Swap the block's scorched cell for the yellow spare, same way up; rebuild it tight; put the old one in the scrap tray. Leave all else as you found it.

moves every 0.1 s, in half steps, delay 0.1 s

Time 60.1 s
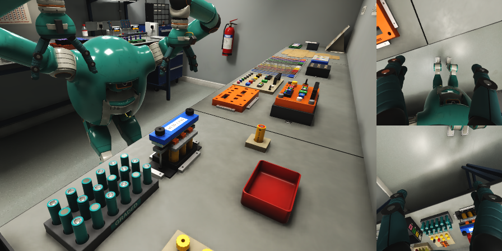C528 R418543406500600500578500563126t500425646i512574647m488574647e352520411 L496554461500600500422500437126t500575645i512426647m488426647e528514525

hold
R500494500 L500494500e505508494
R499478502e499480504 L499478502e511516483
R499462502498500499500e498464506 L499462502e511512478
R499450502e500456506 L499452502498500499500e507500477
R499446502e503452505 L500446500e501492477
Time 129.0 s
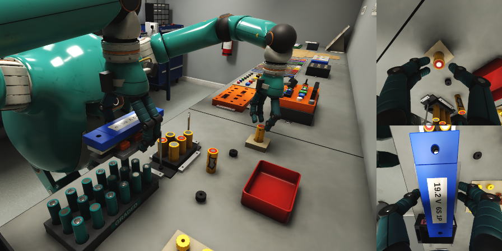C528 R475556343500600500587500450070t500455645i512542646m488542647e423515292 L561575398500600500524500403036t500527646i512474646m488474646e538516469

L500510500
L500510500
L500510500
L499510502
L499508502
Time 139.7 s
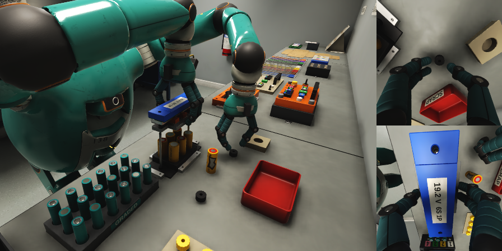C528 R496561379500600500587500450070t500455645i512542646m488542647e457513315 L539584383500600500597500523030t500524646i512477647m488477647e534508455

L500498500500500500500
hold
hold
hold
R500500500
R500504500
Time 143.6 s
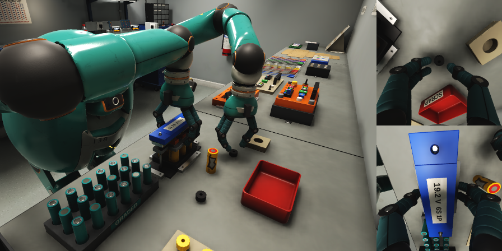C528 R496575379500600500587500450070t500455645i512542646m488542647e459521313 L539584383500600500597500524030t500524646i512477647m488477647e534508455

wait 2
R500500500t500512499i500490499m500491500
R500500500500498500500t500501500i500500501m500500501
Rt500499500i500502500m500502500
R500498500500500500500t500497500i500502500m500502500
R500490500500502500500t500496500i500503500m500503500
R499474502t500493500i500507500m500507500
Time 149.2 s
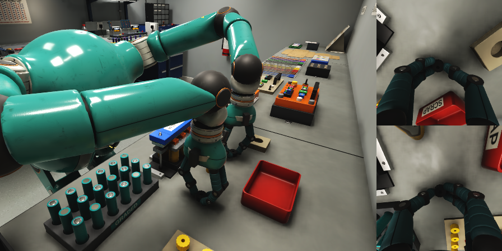C528 R513589340500600500582500443015t500484645i512516646m488515646e448533301 L539590383500600500597500523014t500515645i512484647m488484647e535511454

Lt500487495
hold
Ri500493497
R500494500 L500494500
R500478500 L500484500
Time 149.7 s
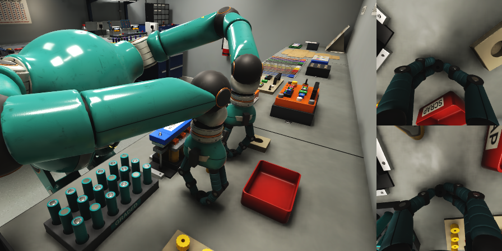C528 R512589340500600500582500443014t500484645i512516646m488515646e448533301 L539590383500600500597500523014t500515645i512484647m488484646e535511454

R499452502e497472503 L499462502
R494420508e496452505 L496432502
R485398514500498500500 L489410504
R476392522500494500500 L477404509500498500500
R472406526500484500500 L468410510500496500500e479454516
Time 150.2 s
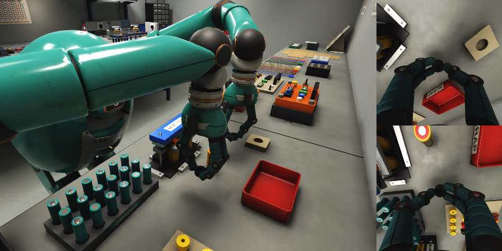C528 R510570342500600500583500444014t500484645i512516646m488515646e448524302 L537574384500600500597500524014t500515645i512484647m488484646e533505457

R468434531499468502500 L463426513502490501500e478458513
R464462535499450502500 L456446515502480501500
R462484538502432501500 L448468518500470500500
R455492546502416501500 L435478521500460500500
R447498552500400500500t500511496i500492497m500490496 L421490525500450500500e490484518
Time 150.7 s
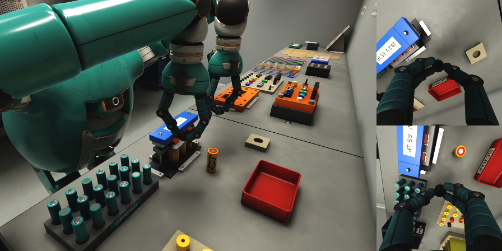C528 R500557352500600500599500486014t500484645i512516646m488515646e446517303 L525558388500600500591500541014t500515645i512484647m488484646e528495461

R446500554500398500500t500512496i500491497 L418498528500446500500e491486516
R451500548500408500500 L427502524500450503500
R464504535502430501500 L448506518500462503500
R479516519502460501500 L473516513500478503500
R490520505502482501500 L492518506500490500500
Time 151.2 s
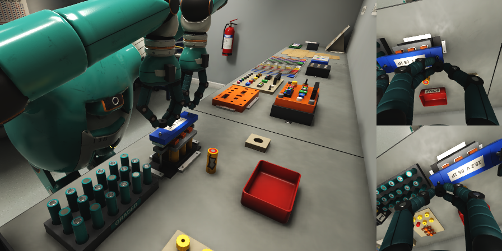C528 R488557363500600500579500561014t500484645i512516646m488515646e448520303 L507558394500600500567500574014t500515645i512484647m488484646e524490465

R497512500 L500512503500498500500
R500502500
hold
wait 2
R500504500e497494500 L500504500
R498508499 L500508500
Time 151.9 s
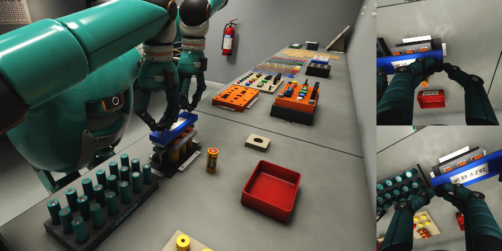C528 R487560364500600500576500565014t500484645i512516646m488515646e448522303 L507561395500600500565500576014t500515645i512484647m488484646e525491466

R498508499 L499508502
R498508499 L500508500
R500508500 L500508500
R500506500500504500500 L500506500500502500500
R500504500500518500500 L500506500500518500500
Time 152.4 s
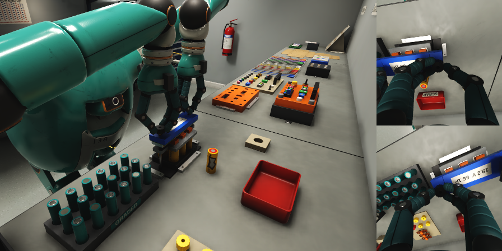C528 R487562363500600500576500564014t500484645i512516646m488515646e447522302 L506562395500600500565500576014t500515645i512484646m488484646e525491466

R500504500500540500500 L500506500500540500500
R500504500499574502500 L503506500501574498500
R499504502499604502500e492476501 L501504498501604498500e514518496
R499504502500616500500 L501504498503616500500
R499504502500618500500 L501504498503618500500
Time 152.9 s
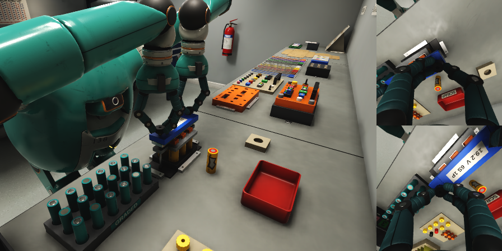C528 R487562364500600500598500518014t500484645i512516646m488515646e446519302 L507563394500600499594500533014t500515645i512484647m488484646e528494465

R502504501502620501500e490476502 L500504497500620500500e514526493
R502504501502618501500 L498504499500618500500
R502504501500618500500e490474505 L498502499501618498500
R502504501499620502500 L498504499501620498500
R502504501502620501500e490476505 L498504499500620500500
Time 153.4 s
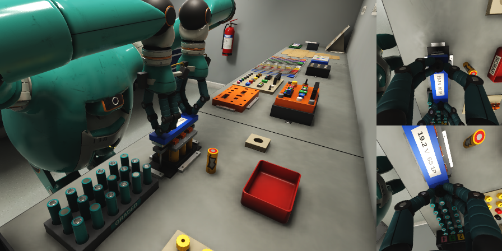C528 R487562364500600500561500421014t500484645i512515646m488514646e444512303 L506563393500600500573500431014t500515645i512484646m488484646e531501463

R503504500502618501500 L497504500500618500500
R503504500502620501500e491474508 L497504500501620498500e508520494
R503504500499620502500 L497504500501620498500
R503504500499618502500 L496502502501618498500
R504504498502618501500e489474509 L497504503500618500500e510524495
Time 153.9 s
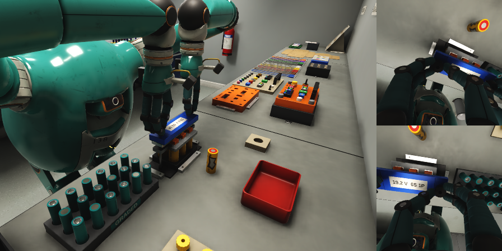C528 R487562365500600500456500410014t500484645i512515646m488514646e441505305 L506563393500600500471500404014t500515645i512484647m488484646e534507462

R503504497500620500500 L497504503500620500500
R501504498500620500500 L497502503500620500500
R501504498500618500500e489474509 L497504503501618498500e508522494
R500504497502618501500 L499504504501618498500
R500504497502618501500 L499504504500618500500
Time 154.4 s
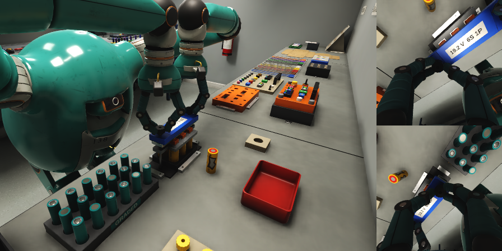C528 R488562364500600500400500499014t500484645i512515646m488515646e438498308 L505563394500600499402500482014t500515645i512484647m488484646e537514460

R500504497500620503500e490472515 L500504503502620501500e507524495
R500504497499618502500 L500504503501618498500
R500504497500620500500 L500504503501620498500
R498504499500618500500e487472518 L502502501501620498500t500488495i500511496m500510497e505524494
R498504499502616501500 L503502503500616500500
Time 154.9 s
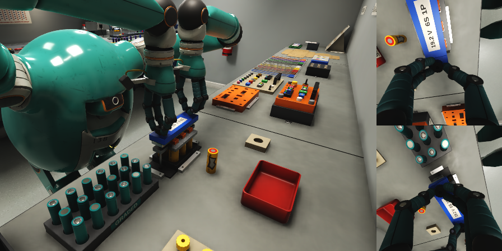C528 R488562364500600500453500588014t500484645i512515646m488514646e435491311 L505563394500600500440501580014t500515645i512484647m488484646e539520459

R498502499500598500500e498492506 L502504501500596500500
R498502499500576500500t500512495m500492497 L502504501501574498500
R500504500502542501500 L500502500501542498500
L500502500500516500500
R500504500500504500500
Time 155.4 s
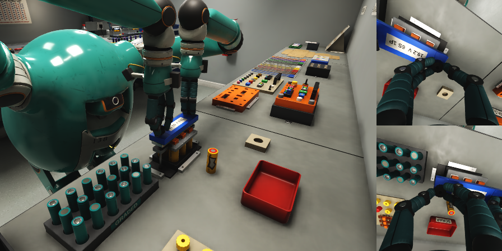C528 R487562363500600500528500596014t500484645i512515646m488515646e434488313 L506563395501600500512500599014t500515645i512484647m488484646e540524458

hold
hold
R500502500499498502500t500509496i500494498m500494498 L500502500502498501500t500491497i500509497m500508498
R500502500499496502500t500503499i500498500m500498500 L498502499502496501500t500497499i500503499m500503499
R502500501500486500500t500499500i500501500m500501500 L498500499500484500500t500501500i500499500m500499500
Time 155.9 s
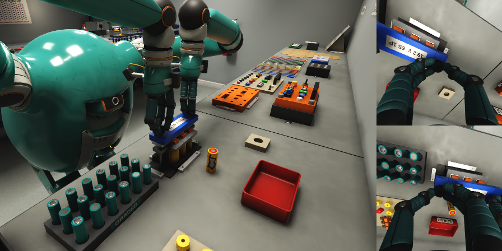C528 R487562363500600500529500596014t500484645i512516646m488515646e434488314 L506563395500600500513500599014t500515645i512484647m488484646e540525458

R500500500500468500500t500498500i500502500m500502500 L498500499500468500500t500502500i500498500m500498500
R500500500500432500500t500497500i500503500m500503500e514536478 L500500497500432500500t500503500i500496500m500497500e496482505
R502498501500400500500t500496500i500504500m500504500 L500498497500398500500t500504500i500495500m500496500
R502498501501386498500t500494500i500505500m500506500 L500498497500384500500t500507500i500495500m500494500
R500498500500382500500 L500498500499382502500m500496500e492472509
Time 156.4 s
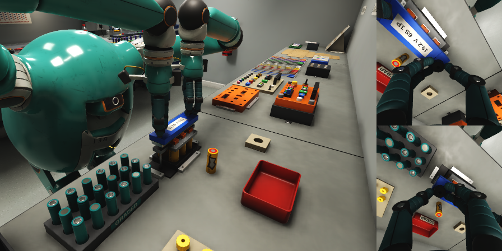C528 R488562364500600500480500598021t500480645i512519646m488518646e436494310 L506563394500600500465500594022t500519646i512480647m488480647e539521458

R500502500500380500500t500497500 L500500500499380502500t500503500m500498500
R502502501498382499500i500501501 L500500500499382502500
R500502500498380499500i500501501e511524491 L500500500500382500500e494476508
R500500500500380500500 L500498500500382500500
R499498502500382500500 L500500500499380502500
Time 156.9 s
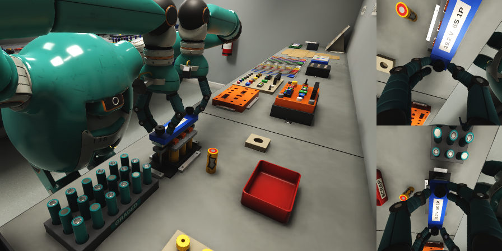C528 R488562364500600499403500526030t500476646i512523647m488523646e439502306 L506563394500600500401500510030t500524646i512477647m488477647e537515460

R499500502500382500500e509524492 L501500498499380502500e491476508
R502500501500382500500 L501500498500382500500
R500500500500386500500e507516495 L500500500500386500500
R500500500501386498500e503510497 L500500500499384502500
R499500502501382498500 L500500500499382502500e488474505
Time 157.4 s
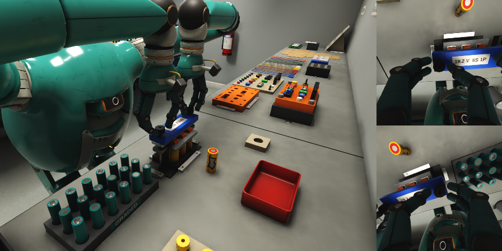C528 R488562364500600500434500425030t500476646i512523647m488523646e442508305 L506563394500600500447500415030t500524646i512477647m488477647e535509462

R499502502500382500500 L502500501500382500500
R498502499498380499500 L503500500500380500500
R500502500500382500500 L500502500500382503500e488476505
R500500500500380500500e507520495 L500500500499382502500
R500500500500382500500 L502500501500382500500
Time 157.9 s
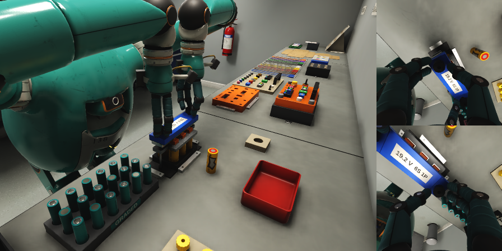C528 R487562364500600500538500407030t500476646i512523647m488523646e445514303 L506563394500600500552500415030t500524646i512477647m488477647e532502463

R498500499500380500500 L500500500500380500500
R498502499500382500500 L500500500500382500500e486476504
R500502500501380498500 L502500501500380500500
R500500500501382498500e508522499 L500500500499380502500
R501500498498386499500 L500500500499384502500
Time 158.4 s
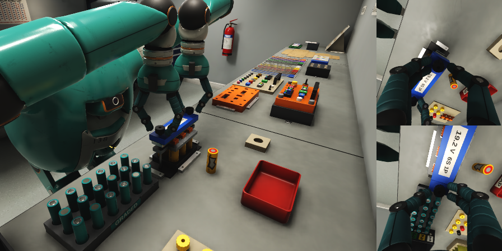C528 R487562364500600500600500494030t500476646i512523647m488523646e447521302 L506563394500600500600500510030t500524646i512477647m488477647e528496464

R501500498498404499500 L500500500500406500500
R500502500500430500500 L499502502500432500500e486482501
R500502500500462500500 L500500500500462500500
L500500500
hold
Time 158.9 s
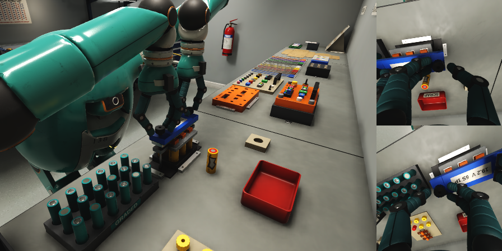C528 R487562364500600500577500564030t500476646i512523647m488523646e449526303 L506563394500600500565500576030t500524646i512477647m488477647e525491465

R500500500
Rt500503500i500496500m500497500 Lt500496500i500504500m500504500
Rt500505500i500495500m500496500 Lt500494500i500505500m500505500
R500500500500502500500t500505500i500494500 L500500500500502500500i500505500m500505500
Rt500505500i500494500m500496500 Lt500494500i500505500m500505500
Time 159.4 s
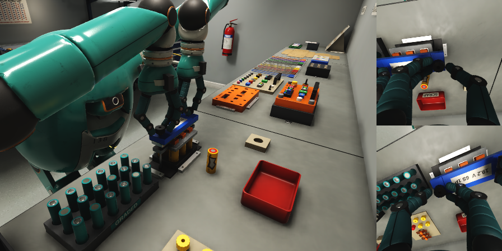C528 R487562364500600500577500564024t500479646i512520647m488520646e449526303 L506563394500600500565500576023t500520646i512480647m488480647e525491465

R500500500500504500500t500505500i500495500m500496500 L500500500500504500500t500497499i500502499m500502499
R500500500500508500500m500496500 L500500500500508500500t500487495i500509497m500509497
R500500500500516500500t500505498i500496498m500498499 L500500500500516500500t500481491i500514494m500514494
R500500500500536500500t500516493i500487495m500490496e496488499 L500500500500536500500t500480491i500515495m500514495
R500500500500558500500t500524487i500481491m500484493e487468500 L500498500500558500500t500481491i500514495e503502500
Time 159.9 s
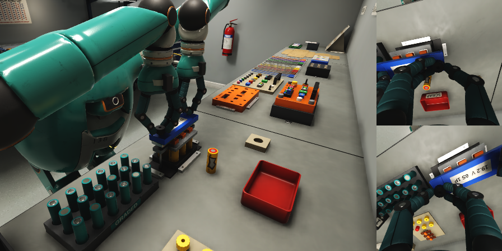C528 R487562364500600500583500556017t500482646i512516647m488516646e449526303 L506563394500600500573500569014t500516645i512485646m488485646e525491465

R500498500500584500500t500522489i500483492m500486494e482454500 L498498499500586500500t500481491i500514495m500514495e513520500
R502498501502606501500t500521490i500483493m500487495 L498498499500606500500
R502498501502618501500t500521490i500483493m500486495e487470502 L500498500500616500500t500480490i500514494m500515494
R502498501500620500500t500522490 L498498499501620498500
R502498501500620500500i500483493e489470504 L498498499501620498500e512520495
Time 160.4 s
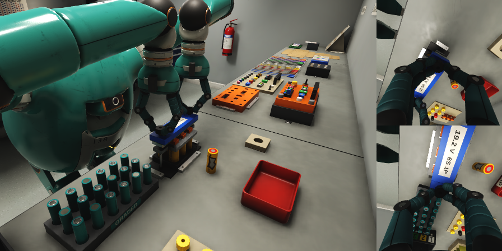C528 R487562364500600500595500469013t500484645i512514646m488514645e445517303 L506563394500600500599500485013t500515645i512485646m488485646e529497464

R501498498500620500500 L498500499500620500500
R501498498500620500500 L499498502500620500500t500481491i500513495m500514494
R501498498500618500500t500521490i500484494m500487495e489472507 L499498502501618498500e510518498
R501498498500616500500t500520491i500485494m500488495 L499500502501616498500
R498498499499614502500t500519491i500486494 L497498503500614500500
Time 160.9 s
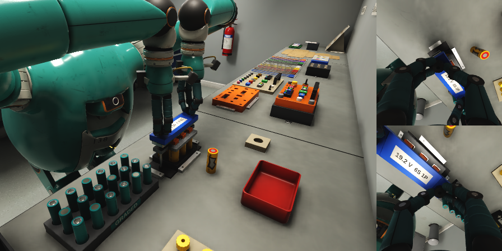C528 R488562364500600500515500401013t500484645i512514646m488514645e443510304 L506563393500600500530500405013t500516645i512486646m488485646e533503463

R500498497500616503500m500489496 L500498503500616500500e510522498
R500498497500618500500t500519492i500486495 L500500503501618498500
R498498499500620500500i500487495 L500498503501620498500
R498498499500620500500t500518492 L500498503501620498500e508518497
R498498499499618502500 L500498503500618500500
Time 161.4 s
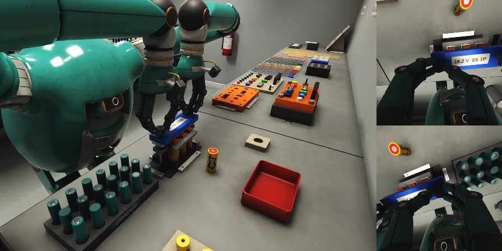C528 R488562364500600500418500443013t500483645i512514646m488514645e441504306 L506563394500600500428500430013t500516645i512486646m488485645e536510461

R498498499500618503500t500517492i500488495m500490496 L500498503500618500500
R498498499502620501500t500517493e487472510 L500498503498620499500e505522497
R500498497500618500500m500491497 L500498503500618497500
R498498499500618500500 L500498503501618498500
R498498499500618500500e487470515 L502500501501620498500e506522492
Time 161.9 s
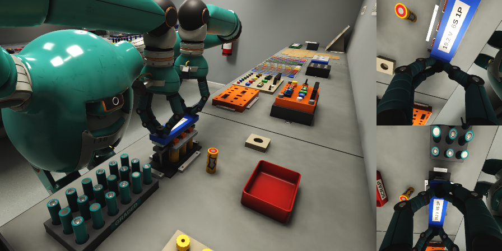C528 R488562364500600500412500548014t500484645i512514646m488515646e438497308 L506563394500600500406500533013t500516645i512485646m488485646e538516460

R498498499499620502500 L500498500500620500500
R497498500499620502500t500515493i500488495 L499498502500618500500
R500498500500620500500t500514494i500489496e489470519 L500500500500620500500t500483492i500512495m500513495e505522491
R500498500500616500500 L500498500501618498500t500487495i500508497m500509497
R500498500500578500500 L498498499500580500500i500509497m500510497
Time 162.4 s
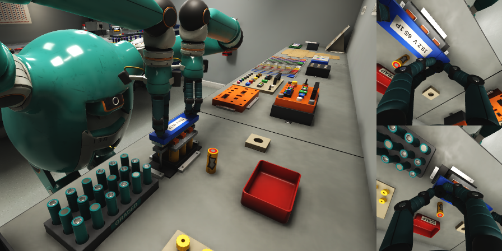C528 R487562364500600500505500600014t500484645i512515647m488515646e435490313 L506563394500600500489500599013t500516645i512485646m488485646e540523458

R502498501500532500500 L498498499500532500500t500484493i500510496m500512496
Lt500482492i500512495m500513495
hold
Rt500512495i500490496m500493497 Lt500485493i500510496m500511495
Rt500505498i500496499m500497499 Lt500494498i500504499m500505499
R500498500501496498500t500499500i500501500m500501500 L498498499500496500500t500501500i500499500m500499500
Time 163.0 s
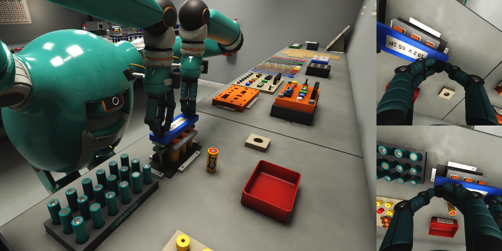C528 R487562364500600500530500596014t500483645i512515647m488515646e434487314 L506563394500600500514500599014t500516645i512486646m488485646e540525457

R500498500501486498500t500498500i500502500m500502500e505518485 L498498499500488500500t500502500i500498500m500498500
R500498500500474500500t500498500i500503500m500503500 L498498499500474500500t500503500i500497500m500497500
R500500500500440500500t500497500i500504500m500504500 L500500500499440502500t500503500i500496500m500496500
R500500500500404500500t500495500i500507500m500507501 L499500502499404502500t500505500i500494500m500495500e497480513
R500500500500386500500 L499500502500386500500m500495500
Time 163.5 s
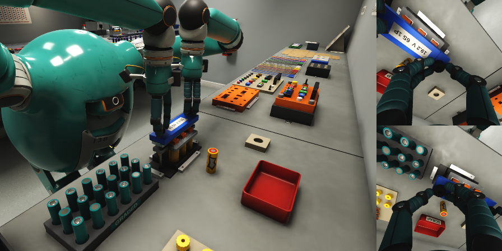C528 R488562364500600500495500600022t500479646i512519647m488518646e435491311 L506563394500600500480500598022t500520646i512482646m488481646e540523458

R500500500498382499500i500503500 L500498500500382500500e492470509
R500500500498382499500 L501500498500380503500
R500500500500380500500 L500500500499380502500
R502500501500382500500e511524491 L500500500500380500500i500499500e493476505
R500500500500382500500 L500500500500382500500
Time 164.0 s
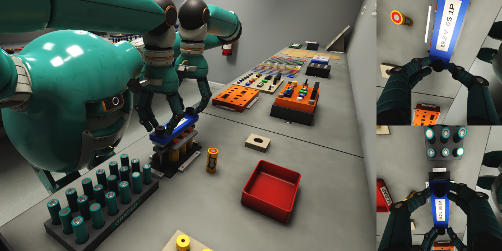C528 R488562364500600500409500541030t500476646i512523647m488523647e438499307 L506563394500600500403500526030t500524646i512478646m488477646e538517460

R499500502498380499500 L500498500499380502500e491474508
R499500502498380499500 L500500500499380502500
R499500502500380500500e512524495 L501500498500380500500
R500502500500380500500 L501500498502380501500
R500500500500384500500e507516495 L501498498499384502500e489474507
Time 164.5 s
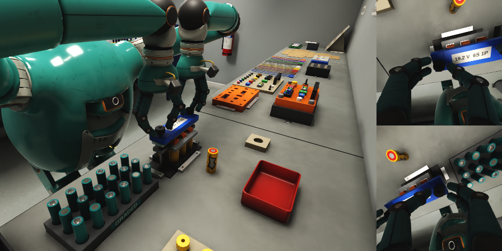C528 R488562364500600500424500435030t500476646i512523647m488523647e441506305 L506563394500600500435500424030t500524646i512477646m488477646e536510462

R500500500500386500500e503508497 L500500500500386500500
R500500500501386498500 L500500500500386500500
R498502499500382500500 L500500500500382500500e489476507
R498500499500380500500 L502500501499380502500
R499500502501382498500 L502500501499382502500
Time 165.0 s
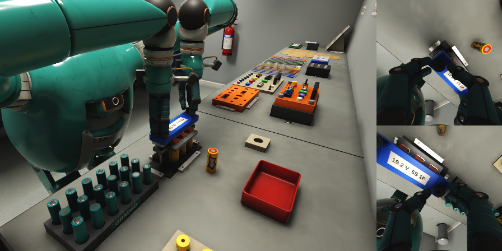C528 R487562364500600500523500403030t500476646i512523647m488523647e443511304 L506563394500600500538500408030t500524646i512477646m488477646e533504463

R500500500501382498500e508522497 L502500501500382500500e486474504
R500500500498380499500 L500500500500380500500
R500500500498382499500 L500500500500380500500
R500502500500382500500e510526498 L500502500500382500500e485476503
R500502500500380500500 L500500500499382502500
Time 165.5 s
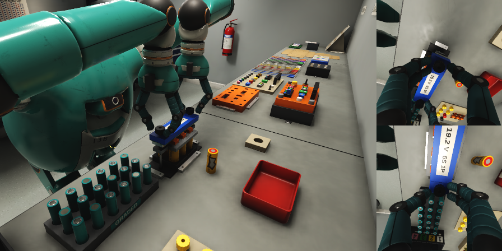C528 R487562364500600500597500477030t500476646i512523647m488523647e446518303 L506563394500600500600500494030t500524646i512477646m488477646e530498464

R498500499500380500500 L499500502499382502500
R500500497500400500500e507518501 L500500500500400500500e483474501
R501502498500428500500 L500500500500426500500
R500500500500458500500 L500500500500456500500
R499500502500484500500
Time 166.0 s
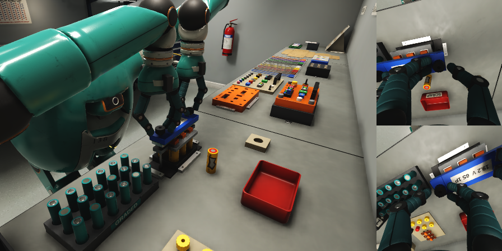C528 R487562364500600500579500562030t500476646i512523647m488523647e448524302 L506563394500600500568500574030t500524646i512477646m488477646e525491465

hold
R500500500 L500498500500500500500
R500500500500500500500
Rt500502500i500498500m500498500 L500500500t500498500i500501500m500501500
Rt500505500i500494500m500494500 Lt500495500i500504500m500504500
R500500500500502500500t500505500 L500500500500502500500t500495500
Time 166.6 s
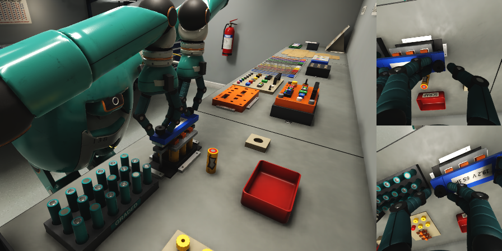C528 R487562364500600500576500564030t500476646i512523647m488523647e449525302 L506563394500600500565500576030t500524646i512477646m488477646e525491465

Rt500505500i500494500m500494500 Lt500495500i500504500m500504500
R500500500500502500500i500498500m500498500 L500500500500502500500t500495500i500504500m500504500
R500500500500506500500t500511496i500491497m500491497 L500500500500508500500i500504500m500504500
R500500500500514500500t500517492i500486494m500486494 L500500500500514500500t500500499i500504501m500504501
R500500500500532500500t500513495i500489496m500490496 L500500500500530500500t500492497i500504499m500504499
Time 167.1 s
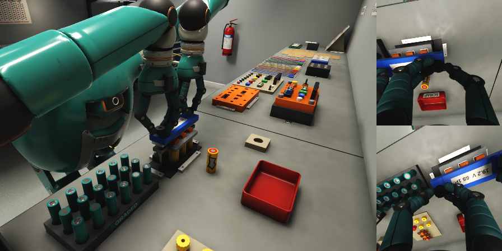C528 R487562364500600500578500562017t500482645i512517647m488516647e449524302 L506563394500600500568500574018t500518646i512483646m488482646e525491465

R500500500500554500500t500513494i500490496m500490496 L500500500500552500500t500482492i500511496m500511495
R500498500500580500500t500514494i500489496m500489496e492478501 L500502500500580500500t500478490i500513494m500514494
R501498498500602500500t500515494i500488496 L498500499500604500500t500483493i500509496m500511495
R501500498500616500500t500516493i500488495m500488495 L498500499501618498500t500483492i500510496m500512495
R500498500500620500500i500487495m500487495e490472502 L498500499501620498500t500482492m500513495e512522495
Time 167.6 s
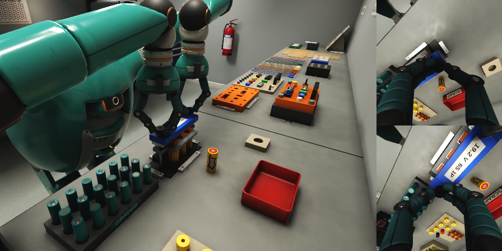C528 R487562364500600500600500507014t500484645i512515646m488515646e447521302 L506563394500600500597500523014t500516645i512486646m488484646e528495465

R502498501500620500500t500518492i500486495m500486495 L498500499500620500500i500511496m500514495
R500498500500620500500t500520491i500485494m500485494e489472504 L498500499500618500500t500480491i500512495m500515494
R500498500500620500500t500521490m500484494 L497500500501620498500
R500498500502618501500t500520490m500485494e489472504 L497500500501618498500e510518495
R501498498502620501500t500520491 L499500502501620498500i500511496
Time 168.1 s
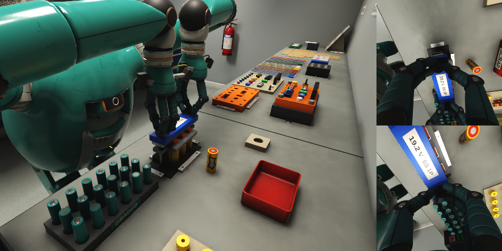C528 R487562364500600500550500413013t500484645i512514646m488514646e444514303 L506563394500600500563500422013t500515645i512486645m488484646e532502463

R498498499500620500500 L497498503500620500500
R498498499499618502500e489472507 L497500503500618500500e510522498
R498500499499620502500t500519492i500487495m500486495 L499500504501620498500
R498500499500620500500 L499500504501620498500
R498498499502618501500e486474507 L502500504501618498500e510520498
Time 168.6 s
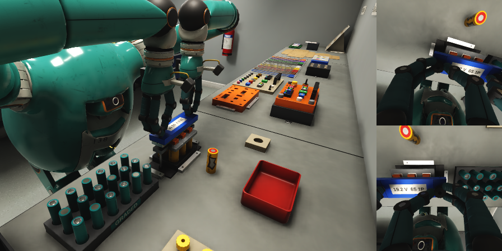C528 R488562364500600500443500418013t500484645i512514646m488514646e442507305 L506563393500600499457499409013t500516645i512487645m488484646e535508462

R498498499502618501500t500518492i500488495m500488495 L502500504501618498500t500481491i500509496m500513494
R498498499499620502500t500517492i500489496 L500500506501620498500
R498500499499620502500t500516493i500490497m500489496e490472512 L500500503501620498500e508522497
R498500499500618500500 L503500503501618498500i500511496m500514495
R498498499500620500500i500490496 L503498503500620500500t500480490i500512495m500515494
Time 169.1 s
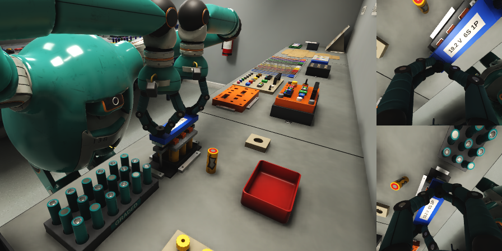C528 R488562364500600500401500514014t500483645i512514646m488514646e439500307 L506563394500600500400500498014t500516645i512486645m488484645e537515460

R498500499502618501500t500515494m500489496e488470514 L502498501500620500500e507522495
R498500499502618501500i500491496m500490496 L502500501500620497500
R498498499499620502500t500514494 L502498501500620497500t500480490m500517493
R500500500499620502500 L500498500500618500500t500479490i500513495e505522494
R500500500500618500500t500513495e487468521 L501500498500618500500
